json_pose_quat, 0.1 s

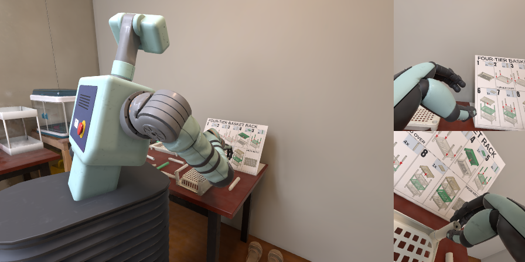R 639 9 719, 25 3 -97, 97 -7 25, 10, tips 13 28 104, 20 50 105, 6 49 105. L 501 330 778, 75 -51 -42, -66 -60 -46, 37, tips 12 -15 105, 20 -63 106, 6 -64 106. Base. Camera -116 -624 1109, 63 74 -24, 77 -64 2
{"right": {"position": [0.639, 0.009, 0.719], "rotation": [0.078, 0.724, 0.678, 0.102], "gripper": 0.010, "thumb": [0.013, 0.028, 0.104], "index": [0.020, 0.050, 0.105], "middle": [0.006, 0.049, 0.105]}, "left": {"position": [0.501, 0.330, 0.778], "rotation": [0.018, 0.714, -0.449, 0.537], "gripper": 0.037, "thumb": [0.012, -0.015, 0.105], "index": [0.020, -0.063, 0.106], "middle": [0.006, -0.064, 0.106]}, "base": [0.000, 0.000, 0.000]}

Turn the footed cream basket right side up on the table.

{"right": {"position": [0.626, 0.006, 0.750], "rotation": [0.115, 0.716, 0.670, 0.158], "gripper": 0.000, "thumb": [0.015, 0.048, 0.096], "index": [0.018, 0.040, 0.101], "middle": [0.004, 0.039, 0.100]}, "left": {"position": [0.501, 0.331, 0.777]}}
